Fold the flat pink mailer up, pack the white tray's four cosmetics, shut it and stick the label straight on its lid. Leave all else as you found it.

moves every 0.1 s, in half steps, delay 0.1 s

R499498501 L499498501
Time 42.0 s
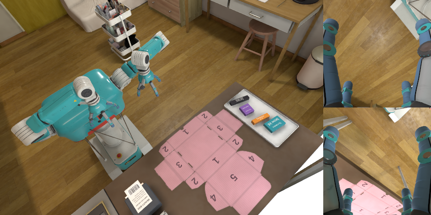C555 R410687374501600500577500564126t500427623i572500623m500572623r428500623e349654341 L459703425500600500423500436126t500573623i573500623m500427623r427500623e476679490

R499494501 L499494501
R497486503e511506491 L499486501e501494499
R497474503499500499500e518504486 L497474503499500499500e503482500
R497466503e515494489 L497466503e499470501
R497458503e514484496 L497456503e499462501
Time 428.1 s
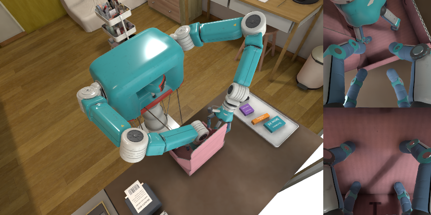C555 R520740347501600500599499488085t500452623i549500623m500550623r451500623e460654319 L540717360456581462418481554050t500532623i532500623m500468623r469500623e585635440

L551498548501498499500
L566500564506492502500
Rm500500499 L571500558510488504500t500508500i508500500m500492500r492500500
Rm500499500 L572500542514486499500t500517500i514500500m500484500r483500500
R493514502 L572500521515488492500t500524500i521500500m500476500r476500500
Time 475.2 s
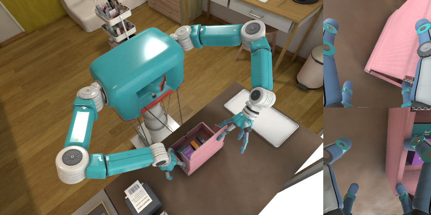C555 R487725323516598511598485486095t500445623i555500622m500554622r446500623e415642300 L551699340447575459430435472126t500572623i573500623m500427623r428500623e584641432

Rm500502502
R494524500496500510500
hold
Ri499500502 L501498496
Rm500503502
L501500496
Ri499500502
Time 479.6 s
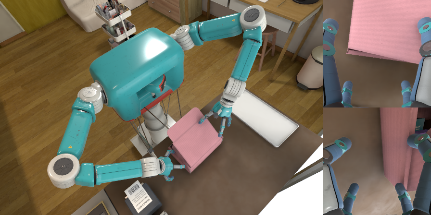C555 R488728323536589529593469480095t500445623i561500622m500554623r446500623e403651298 L541713367469592474406466491126t500574622i573500623m500427623r428500623e582628439

R497504503490496505500i466500500 L503526521512490481500
R496490499488496505500 L498528517512492484500t500497502
R496476496488496508500i469500499e510468504 L498528514510494485500
R498458496485498511500t500491500i505500502m500510500r491500500e516456506 L497528513506496487500
R494448498481498518500t500483500i536500502m500518500r483500500e522450509 L496526510504496490500
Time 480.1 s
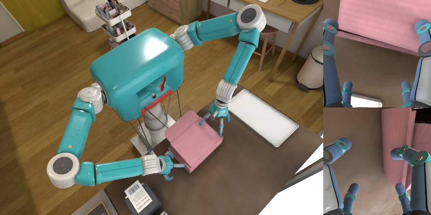C555 R487724323531592525595472484096t500445623i529500623m500554623r445500623e405645298 L541721372485597482403481481126t500572623i573500623m500427623r428500623e578624432

R496450499481500521500t500486501i540500501m500517500r483500500e529454510 L498520506502496491500e484492475
R499462499486500519500t500491500i531500497e532462509 L499514504502498494500t500498501e486494480
R500476500490500515500t500496500 L500508503e492498488
R499488501t500498499 Le497500495
hold
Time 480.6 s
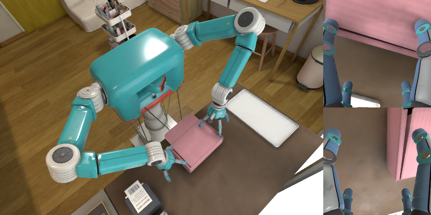C555 R486715323516598513598485487126t500428624i571500624m500573623r427500623e411636301 L541726373490598484403486479126t500572624i573500623m500427623r428500623e575623428

hold
Lt500498500
R505498510
R513500525497498503500
R526500549496498507500 L499498501
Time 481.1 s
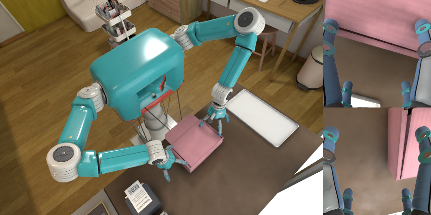C555 R487715324516598513598486487126t500428623i572500623m500573623r427500623e414636301 L541726373490598484403486479126t500572623i573500623m500427623r428500623e575623428

R537502576495498509500
R547502592494496510500
R550502600492496512500e613486541 Lt500499500
R551502602491496513500
R550504600494496513500
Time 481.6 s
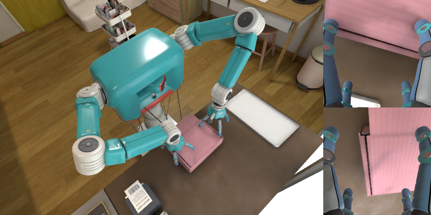C555 R498716346506600507599495491126t500428623i572500623m500573623r427500623e441634310 L541726373490598484403486479126t500572623i573500623m500427623r428500623e575623428

R542504585494496510500 L503492500t500500501
R529506563496498507500 L505482497
R518508540499498504500 L512474489
R507510517 L523470477
R500510503 L533472460503500497500
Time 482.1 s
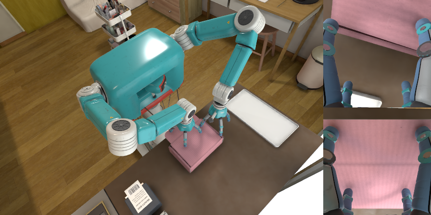C555 R506718364497600503600503493126t500428623i572500623m500573623r427500623e456636320 L543723372490598484403487479126t500573624i573500623m500427623r428500623e576622430

R500506500 L539480438504500496500
R500504500 L535488419509502492500t500501499
L524494406519504488500
L508496403526506483500
R497498500 L499498408529506480500
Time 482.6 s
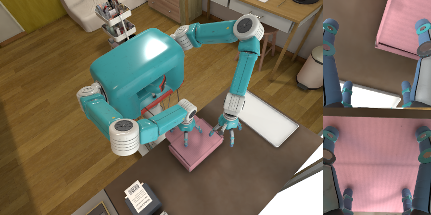C555 R506721364498600503600503493126t500427623i573500623m500573623r427500623e456637320 L552719352496600495402496480126t500573623i573500623m500427623r428500623e569630414

L494498420526506483500
L494498441519504488500
L498498463511502491500
L500496484
L500496497501500499500
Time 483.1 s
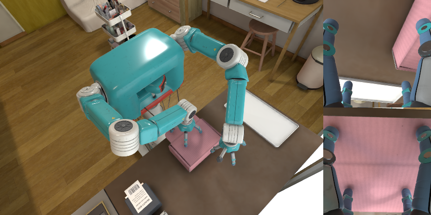C555 R506721364498600503600503493126t500427623i573500623m500573623r427500623e456637320 L550720336508599514402510485126t500573623i573500623m500427623r428500623e554640397

hold
hold
R499498501497500500500i499500501 L500504503
R499498504494502498500e505488510 L500510503499502499500e497498497
R498498506494504495500e505486510 L496518504499504499500
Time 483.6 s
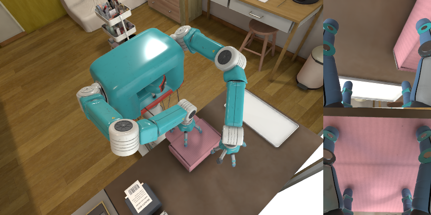C555 R506720364498600503600503493126t500427623i573500623m500573623r427500623e456637320 L550720336508599514402510486126t500573623i573500623m500427623r428500623e554640397

R498500509491504492500 L492522506500506500500
R498506509484504488500 L491526508
R498512509476502482500 L493524507500502500500
R498518506466502472500 L493520505
R500522500457502464500 L492516501
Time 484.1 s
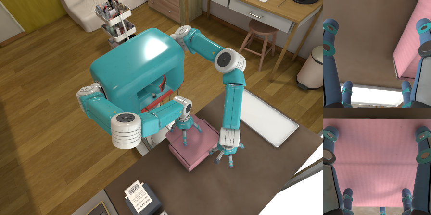C555 R506723365510599487599489491126t500427623i573500623m500573623r427500623e461630327 L549727337509599514401510489126t500573623i573500623m500427623r428500623e554643396

R505518494455500466500i499500500 L494514500
R511510488463500472500 L496512499
R515498484478500483500e519496530
R517484481493502493500t500501501e499488507 Lr503500502
R517474481503502503500t500502502i497500501
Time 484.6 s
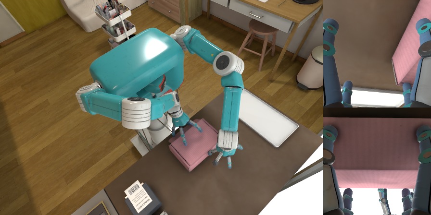C555 R508725363532587461594465498126t500425622i575500622m500573623r427500623e467627337 L548729337509598515401511490126t500573623i573500623m500427623r425500621e552645395

R516468482509502508500t500503502i495500502 Lr505500503
R513466482512502511500t500504502i493500503
R512468484515502510500i493500503 Lr506500503
R512470487515502510500i493500502 Lr507500503
R512474487512500511500t500500499 Lr509500504
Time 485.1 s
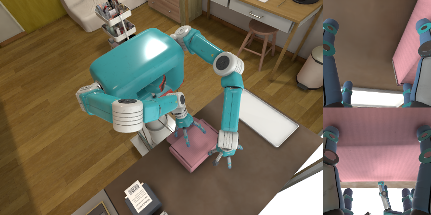C555 R511717359524593471596473493126t500428624i573500623m500573623r427500623e460624330 L548729337509598516401511490126t500573623i573500623m500427623r423500621e552645395

R515482484510500509500t500499499i497500501 Lr510500504
R513492482507500507500 Lr511500504
R510496485504500504500i500500501 Lr512500504
R508498491503500503500i502500500 Lr512500505
R504500496 Lr513500505
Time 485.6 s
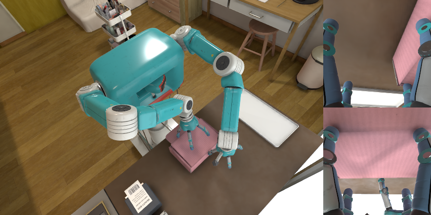C555 R514714355518596478598480492126t500427623i570500624m500573623r427500623e457625327 L548729337509598516401511490126t500573623i573500623m500427623r423500621e552645395

Ri502500499 Lr513500505
Lr514500505
Ri502500499 Lr515500506
Lr516500506
L499502501
L500498500494498500500r517500506
L501494501494496500500
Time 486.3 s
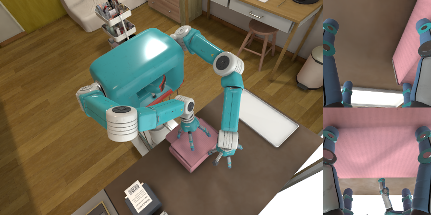C555 R515715354517596479598481492126t500427623i573500623m500573623r427500623e457626326 L548729337509598516401511489126t500573623i573500623m500427623r425500622e553645395

L503488503496496499500r516500505
L506488502496496499500
L506492505
L506498505r506500501
L503504505r503500500
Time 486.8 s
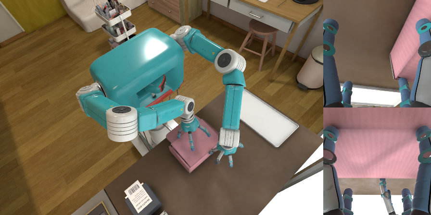C555 R515715354517596479598481492126t500427623i573500623m500573623r427500623e457626326 L549727338509599515402511486126t500573623i573500623m500427623r436500626e554643396

R495500506501500501500 L502512507r501500500
R491502510504498504500 L502518507r499500500
R486508519507496507500e501500501 L500518506r500500501
R480512525509496508500e503506500 L499518504r502500501
R478516528509498508500e502514494 L499516504r504500502
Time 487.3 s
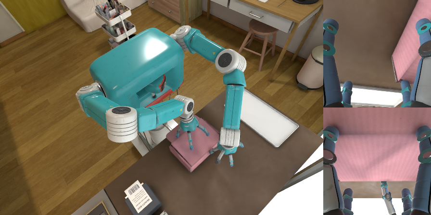C555 R513716357515597482598483492126t500427623i573500623m500573623r427500623e457626326 L550728339508598515402511486126t500573623i573500623m500427623r428500623e555644397

R476520527507498507500e505516497
R479524524500498500500e512508508
R484528521490500491500e518500519 Lr510500504
R491528513476500482500e531494538
R495526506469500475500i499500500e537494549 Lr512500504
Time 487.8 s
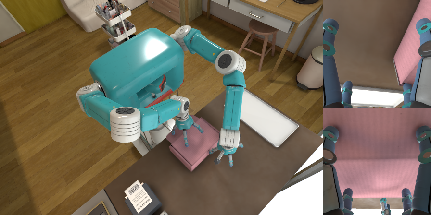C555 R507723363516597482598483494126t500427623i573500623m500573623r427500623e462628330 L550729339508598516401511487126t500573623i573500623m500427623r423500621e554644396

R500518503472500478500e534500546 Lr513500505
R501514499479500484500 Lr514500505
R501510496487500491500
R503508497i499500501 Lr514500505
Lr515500505
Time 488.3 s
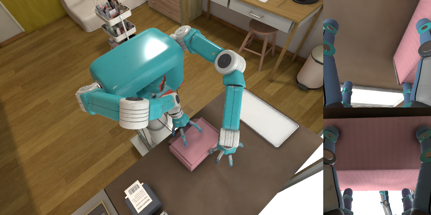C555 R507726364531589466594467499126t500427623i573500622m500573623r427500623e466627336 L549729339508598516401511487126t500573623i573500623m500427623r424500622e554644396

Lr516500505
Ri499500501 Lr516500506
R501504496 L501504499r517500506
R501502496i499500501 L501500499
L501492499r517500506
R503500497 L501486496
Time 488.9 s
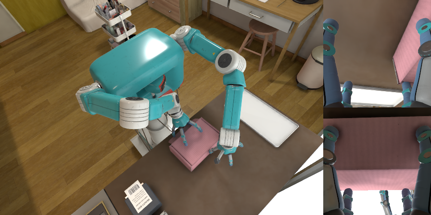C555 R507726364531589466594467499126t500427623i573500623m500573623r427500623e466627336 L550728339509598516401511487126t500573623i573500623m500427623r430500624e555643397

L500486497
Rt500501501 L500486500r508500502
L502490504r504500501
L502496507r495500498
Ri498500501 L502498510r489500496
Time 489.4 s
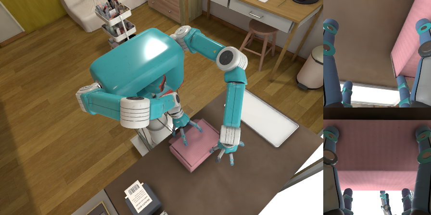C555 R507726364530589465594467499126t500427623i573500623m500573623r427500623e466627337 L550726339509599514402511486126t500573623i573500623m500427623r440500627e556641398

Rt500501500 L501500511500500500500r488500496
L501504508
L498508506t500501500e496500496
L496514504
Ri496500501 L496518504
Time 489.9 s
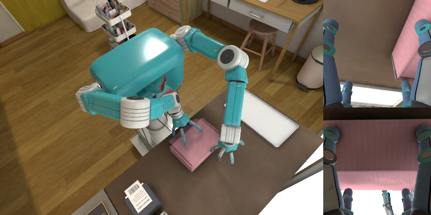C555 R507726364530589465594467499126t500428623i574500623m500573623r427500623e466627337 L551727340509599513402511485126t500571624i573500623m500427623r428500623e556641398

L498518506
L495516506
Ri496500502 L495514506t500502499
R503498497i495500502 Lt500503499r505500502
Lr506500503
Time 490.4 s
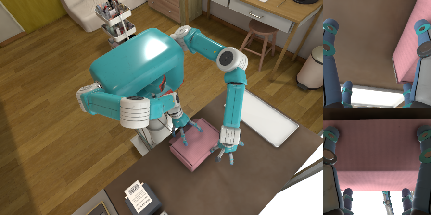C555 R507726364530589465595467499126t500428623i574500622m500573623r427500623e466627337 L551729341509599515402511486126t500572624i573500623m500427623r423500621e556642398

Ri494500502 Lt500503499r507500503
Lr508500503
R503496497t500499500i494500503 Lr509500504
R503492497499500499500 Lt500504498r509500504
R507488495497500497500 Lr510500504
R511486491497500497500i493500503 Lr511500505
R513484488497500497500t500501500
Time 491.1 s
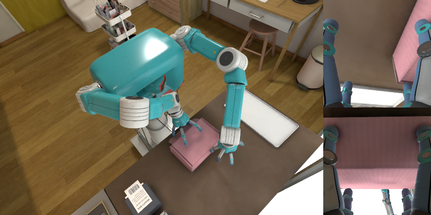C555 R507724363531588465594467500126t500426623i575500623m500573623r427500623e466626337 L551729341509598515402511486126t500572623i573500623m500427623r424500621e556642398

R515482484i492500503 Lr512500505
R515478484t500502500 Lt500504498r513500505
R515474484500502500500i491500503 Lr514500505
R513474485501502501500t500503501
R511474488503502503500i491500503 Lr515500505
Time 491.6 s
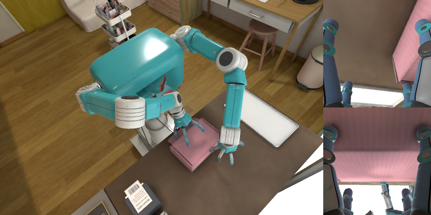C555 R510720361531589466594467500126t500426622i574500623m500573623r427500623e463624335 L551729341509598516402511485126t500572623i573500623m500427623r424500622e556642398

R508480491502502504500i492500502 Lr515500505
R505486494 Lt500504499r515500506
R503492497500500500500t500499500i497500501 Lr516500506
Ri499500500 Lt500503499
Ri501500500
